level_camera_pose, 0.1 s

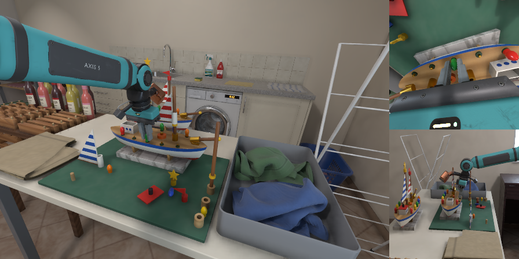R -162 307 624, 7 98 17, -93 0 38, 16. Base. Camera 443, 2 40 92, 100 -5 0
R459577406507598517407500538016 B500500500

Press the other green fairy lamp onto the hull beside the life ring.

R460580406507598516407500538000
